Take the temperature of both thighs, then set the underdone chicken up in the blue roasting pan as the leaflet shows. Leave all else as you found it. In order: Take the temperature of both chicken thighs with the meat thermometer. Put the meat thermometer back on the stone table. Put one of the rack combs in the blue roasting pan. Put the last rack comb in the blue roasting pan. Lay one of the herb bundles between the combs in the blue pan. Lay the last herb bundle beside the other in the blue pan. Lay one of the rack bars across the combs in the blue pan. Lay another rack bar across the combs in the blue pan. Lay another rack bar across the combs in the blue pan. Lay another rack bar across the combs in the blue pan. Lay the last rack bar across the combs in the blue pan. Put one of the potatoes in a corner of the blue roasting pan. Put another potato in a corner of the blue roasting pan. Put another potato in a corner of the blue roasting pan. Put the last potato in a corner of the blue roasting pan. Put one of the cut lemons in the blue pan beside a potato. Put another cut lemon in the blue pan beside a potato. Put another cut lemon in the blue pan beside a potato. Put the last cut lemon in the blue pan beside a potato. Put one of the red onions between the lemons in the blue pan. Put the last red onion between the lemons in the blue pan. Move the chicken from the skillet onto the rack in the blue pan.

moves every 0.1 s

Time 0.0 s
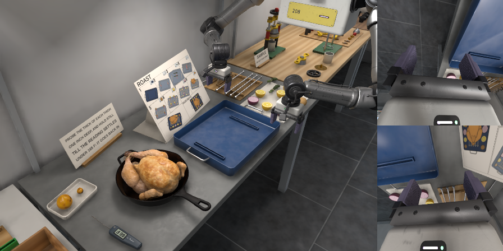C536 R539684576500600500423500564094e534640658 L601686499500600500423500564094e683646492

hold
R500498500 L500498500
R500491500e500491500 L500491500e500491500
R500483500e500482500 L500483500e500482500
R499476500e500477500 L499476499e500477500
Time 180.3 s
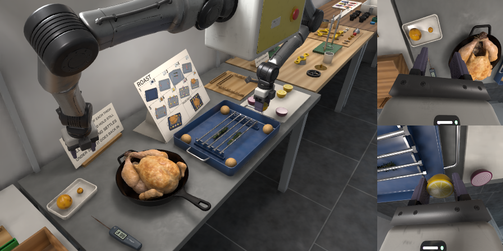C536 R587696545500600500565500576050e638610596 L417664436482595525581501558050e446552384

R475500451e481539471
R475500452e479537469
R475500453e478535466
R476500452e478533463
R476500451e477531461
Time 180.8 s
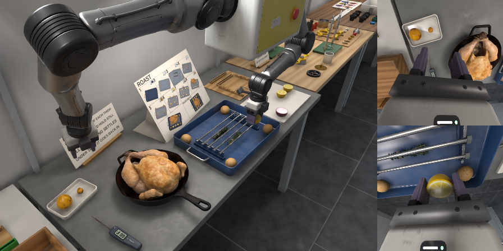C536 R575696523500600500565500576050e627629579 L417664436482595525581501558050e446552384

R476500451e476528459
R476500452e476525458
R476501453e475522457
R476503453e474518457
R479510458e476514461
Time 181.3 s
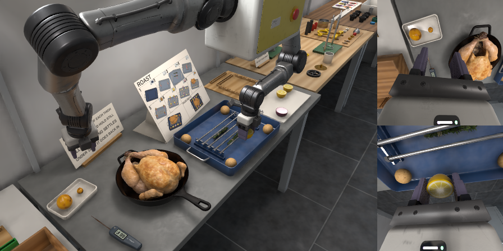C536 R563696497500600500565500576050e614642557 L417664436482595525581501558050e446552384

R486524472e481509473
R493536487e487505485
R498537497e491503493
R499531500e494502496
R500521500e496501498
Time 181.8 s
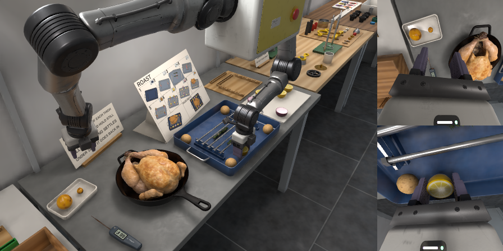C536 R558710487500600500565500576050e607645548 L417664436482595525581501558050e446552384

R500511500
R500504500
hold
hold
R500501501500500500510
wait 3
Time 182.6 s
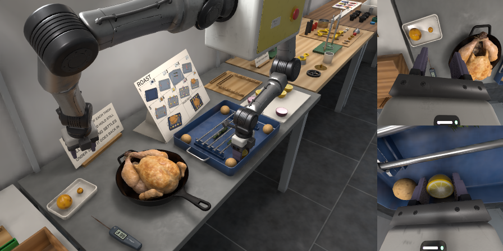C536 R558715487500600500565500576055e607645548 L417664436482595525581500558050e446552384

hold
hold
R500494500
R500477500
R502463503
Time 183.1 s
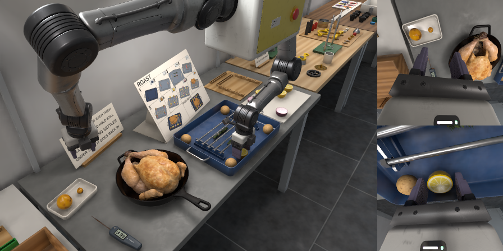C536 R558709487500600500565500576060e608645548 L417664436482595525581500558050e446552384

R509462513e514495516
R516471526e519491527
R523483538e524487536
R527491544e527482541
R529495546e528478542
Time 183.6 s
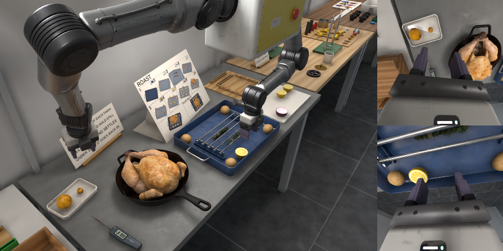C536 R568698503500600500564500576060e618639563 L417664436482595525581500558050e446552384

R529496546e528475541
R529496546e527472541
R529496546e525469540
R528495547e524465538
R528496546e523463535
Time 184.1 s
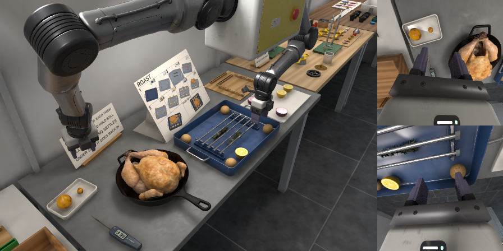C536 R581696525500600500565500576060e632624584 L417664436482595525581500558050e446552384

R528496546e521461533
R529496546e519459531
R528495546e518457529
R528495545e516457525
R528495545e514456522
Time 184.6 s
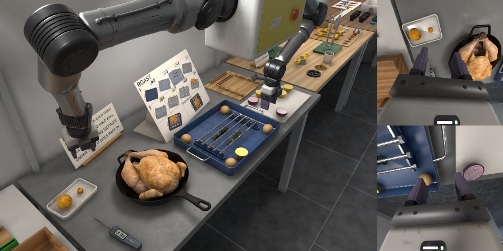C536 R597693551500600500564500576060e642602600 L417664436482595525581500558050e446552384

R529496546e512456520
R529496546
R528496546
R528495545
R528495546
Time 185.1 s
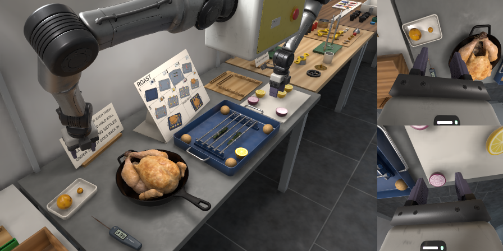C536 R610691573500600500565500576060e647580608 L417664436482595525581500558050e446552384

R529495546
R528495546
R528496545
R526496543
R521496534
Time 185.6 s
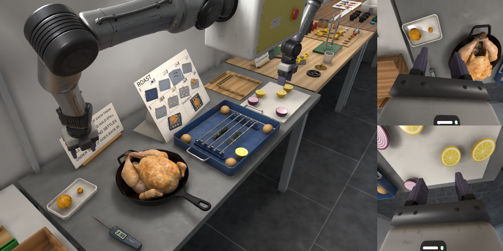C536 R626688598500600500565500576060e649565610 L417664436482595525581500558050e446552384

R514497523
R507499512
R503500505
hold
hold
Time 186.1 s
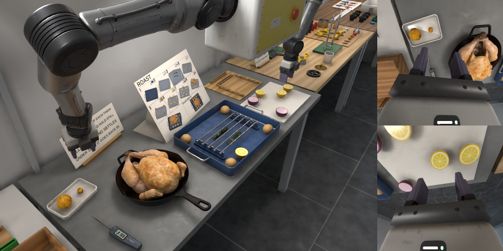C536 R629688603500600500564500576060e649562611 L417664436482595525581500558050e446552384

R498518502500501500510
R496536505
R495543504
R497537503
R499532502
